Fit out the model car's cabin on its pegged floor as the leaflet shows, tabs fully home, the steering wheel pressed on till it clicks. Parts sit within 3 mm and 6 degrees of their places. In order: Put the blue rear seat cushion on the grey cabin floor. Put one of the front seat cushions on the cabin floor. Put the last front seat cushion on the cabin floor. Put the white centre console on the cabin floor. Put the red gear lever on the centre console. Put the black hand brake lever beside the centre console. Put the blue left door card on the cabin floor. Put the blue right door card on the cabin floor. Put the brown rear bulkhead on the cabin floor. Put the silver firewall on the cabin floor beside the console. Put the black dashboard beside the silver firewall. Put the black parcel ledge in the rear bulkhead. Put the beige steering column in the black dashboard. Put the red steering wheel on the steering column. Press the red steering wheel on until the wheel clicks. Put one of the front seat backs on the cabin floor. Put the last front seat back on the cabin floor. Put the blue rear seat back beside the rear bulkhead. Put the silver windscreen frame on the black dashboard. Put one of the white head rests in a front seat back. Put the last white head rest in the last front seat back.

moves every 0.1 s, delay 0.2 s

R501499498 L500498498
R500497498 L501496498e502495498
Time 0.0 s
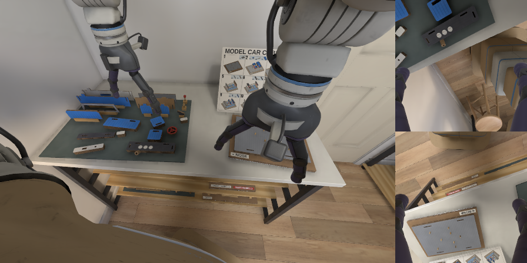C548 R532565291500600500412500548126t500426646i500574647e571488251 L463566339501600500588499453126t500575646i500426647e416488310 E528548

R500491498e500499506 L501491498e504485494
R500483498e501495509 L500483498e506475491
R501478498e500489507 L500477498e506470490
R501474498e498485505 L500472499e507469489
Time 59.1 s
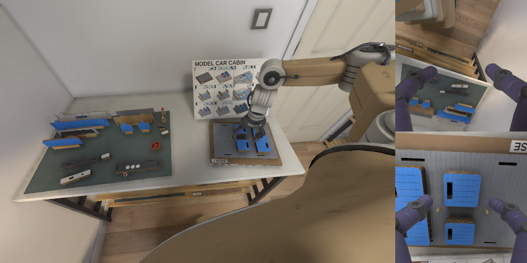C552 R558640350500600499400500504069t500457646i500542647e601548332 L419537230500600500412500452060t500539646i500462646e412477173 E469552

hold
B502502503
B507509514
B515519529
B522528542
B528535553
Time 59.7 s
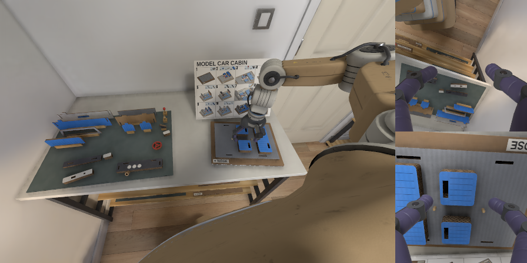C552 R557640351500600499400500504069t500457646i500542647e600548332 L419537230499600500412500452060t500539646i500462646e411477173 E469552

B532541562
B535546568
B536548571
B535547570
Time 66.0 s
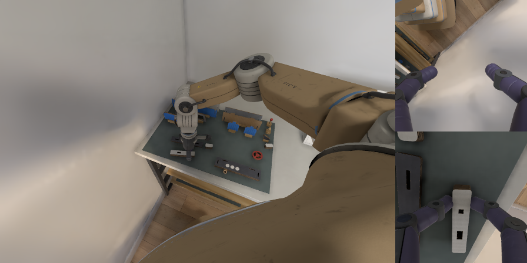C552 R497655343500600500490500400017t500483646i500517647e542556338 L420537230500600500412500452060t500539646i500462646e413477173 E469552

R501483499
R501490499
hold
R501498500
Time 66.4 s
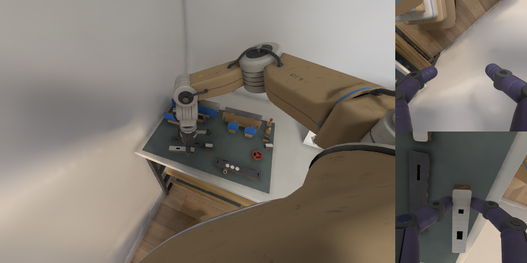C552 R497646343500600500490500400017t500483646i500517647e544551340 L420537230500600500412500452060t500539646i500462646e413477173 E469552

hold
hold
B500500497
B498498489
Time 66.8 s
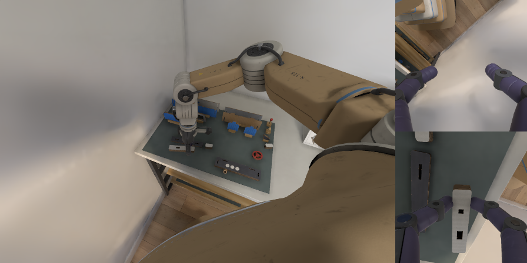C552 R497645343500600500490500400017t500483646i500517647e544550340 L420537230500600500412500452060t500539646i500462646e413477173 E469552

B496495477
B495493464
B493491453
B490488443
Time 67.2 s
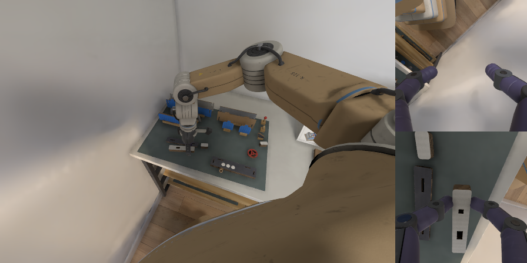C552 R497645343500600500491500400017t500483646i500517647e542550340 L420537230500600500412500452060t500539646i500462646e414477172 E469552

B489487435
B488486429
B488485426
B488485425
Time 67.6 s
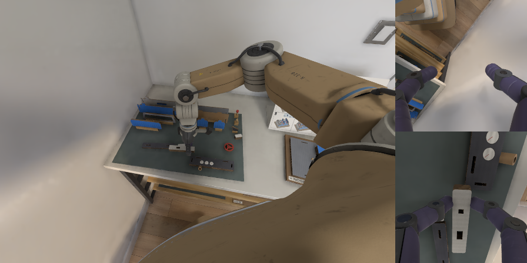C552 R497645343500600500490500400017t500483646i500517647e540550341 L420537230500600500412500452060t500539646i500462646e414477170 E469552

B487485423
B487486428
B489487433
B490488440
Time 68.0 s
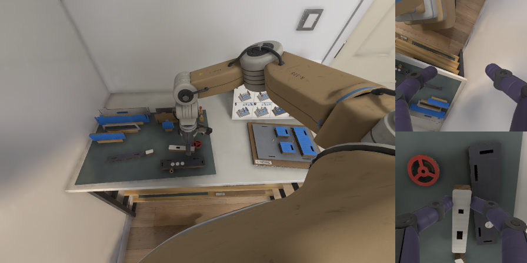C552 R497645343500600500490500400017t500483646i500517647e540550341 L420537230500600500412500452060t500539646i500462646e414477170 E469552

B491489448
B493491458
B496494471
B497497483
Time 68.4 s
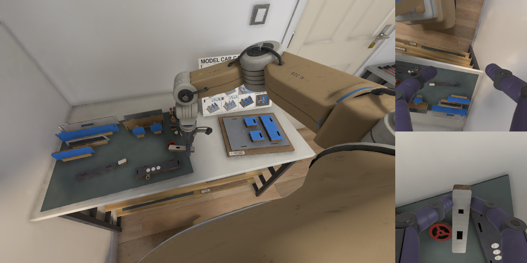C552 R497645343500600500490500400017t500483646i500517647e541550340 L420537230500600500412500452060t500539646i500462646e413477171 E469552

hold
hold
hold
hold
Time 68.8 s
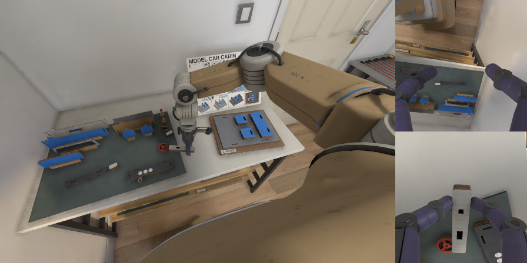C552 R497645343500600500490500400017t500483646i500517647e544550340 L419537230500600500412500452060t500539646i500462646e413477173 E469552

hold
R507498503500509500500
R514497507500519500500
R521496511500528500500
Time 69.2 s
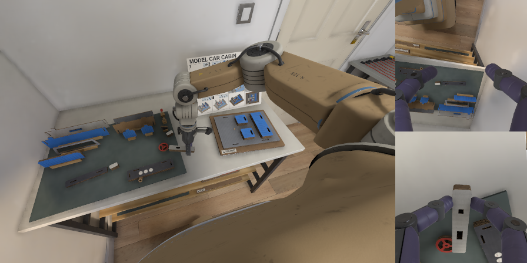C552 R497645343500600500489500401017t500483646i500517647e544550340 L420537230500600500412500452060t500539646i500462646e413477173 E469552

R526495514500535500500
R528495516500538500500
R529495517501539500500e523494504
R528495516501538500500e522492503
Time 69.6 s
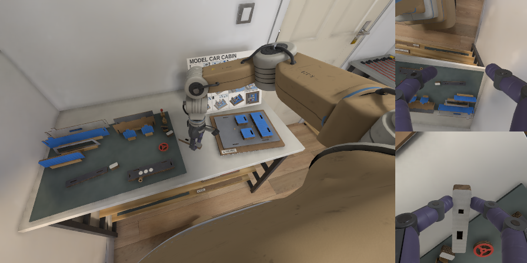C552 R507643348500600500446500416017t500483646i500517647e552551341 L420537230500600500412500452060t500539646i500462646e413477173 E469552

R527495515500539500500e521496502
R527495515500539500500e522501500
R528494516501539499500e522500499
R528495516501538499500e519494499
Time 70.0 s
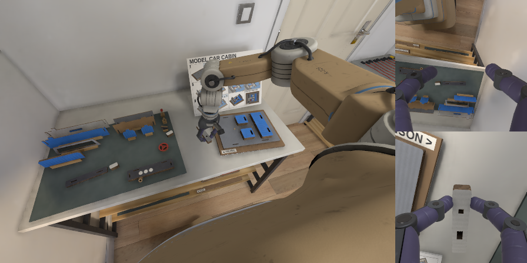C552 R519642356501600500408501461017t500483646i500517647e563549343 L420537230500600500412500452060t500539646i500462646e413477173 E469552

R528495516501539500500e519494499
R527494515501539500500e518498498
R527494515500539500500e516500498
R528495516501539500500e516500497
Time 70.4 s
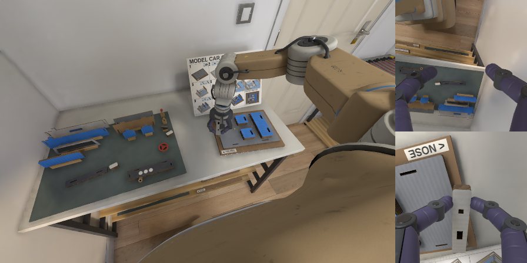C552 R531640363501600501402501519017t500483646i500517647e572548342 L419537230500600500412500452060t500539646i500462646e413477173 E469552

R527495516501539500500e514500497
R527495515501538500500e513499497
R528495515501538500500e511497498
R527497515501538500500e510496497
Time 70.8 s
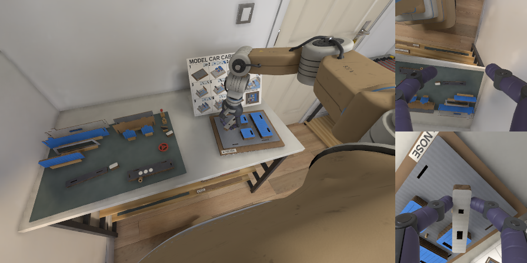C552 R543639370502600501429501571017t500483646i500517647e579548341 L419537230500600500412500452060t500539646i500462646e413477173 E469552

R525501514502536500500e507500498
R518512510501526500500e500507499
R510522505501514500500
R503522501501506499500
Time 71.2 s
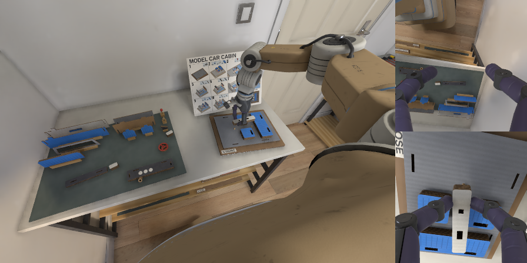C552 R554639377502600501476499597017t500483646i500517647e584547340 L419537230500600500412500452060t500539646i500462646e413477173 E469552

R500514499
R500507498
R500501498
hold
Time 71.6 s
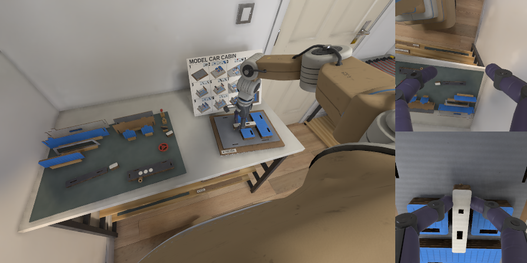C552 R555648378503600501485499599017t500483646i500517647e582552340 L419537230500600500412500452060t500539646i500462646e413477173 E469552

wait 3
R500498498
hold
R500498498500500501500
hold
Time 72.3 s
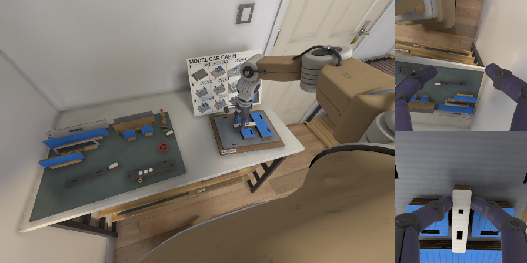C552 R555648377503600501485499599017t500483646i500517647e582552340 L419537230500600500412500452060t500539646i500462646e412477173 E469552

hold
hold
R500499499
R500500499
R500501499
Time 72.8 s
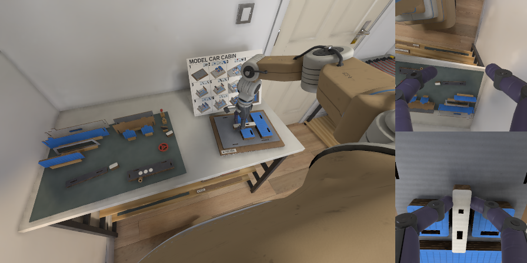C552 R555648377502600501485499599017t500483646i500517647e583552339 L419537230500600500412500452060t500539646i500462646e412477173 E469552

R500502499
R500503499
R499503498
R500498499
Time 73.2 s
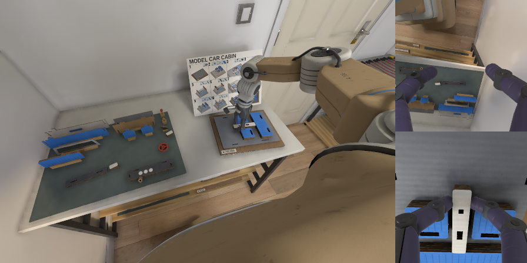C552 R555649378502600501485499599017t500483646i500517646e582553339 L419537230500600500412500452060t500539646i500462646e412477173 E469552

hold
R500499499
hold
hold
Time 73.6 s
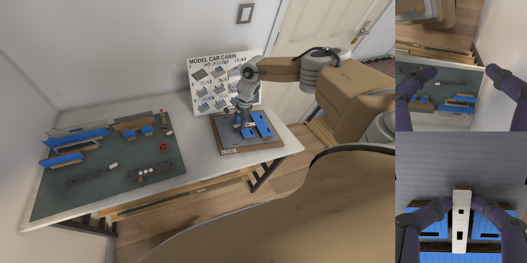C552 R555649378502600501485499599017t500483646i500517647e582553339 L419537230500600500412500452060t500539646i500462646e412477173 E469552

hold
hold
R500498498
R500496498
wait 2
R500500499
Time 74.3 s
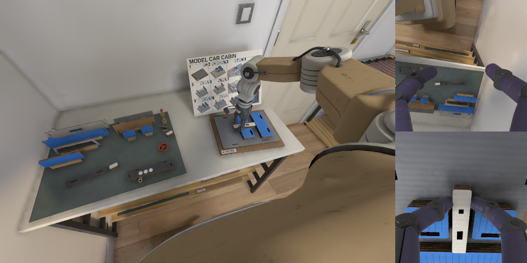C552 R555649377502600501484499599017t500483646i500517647e582553339 L419537230500600500412500452060t500539646i500462646e412477173 E469552

R500501499
R500502498
R500503498
R500498499
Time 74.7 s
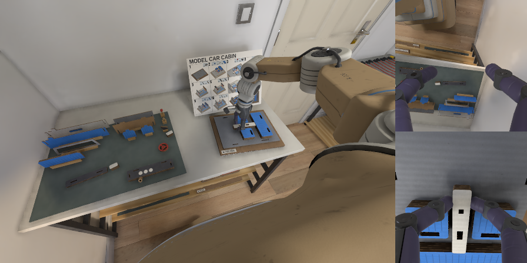C552 R555649377502600501485499599017t500483646i500517647e582553339 L419537230500600500412500452060t500539646i500462646e412477173 E469552

hold
R500499499
hold
hold
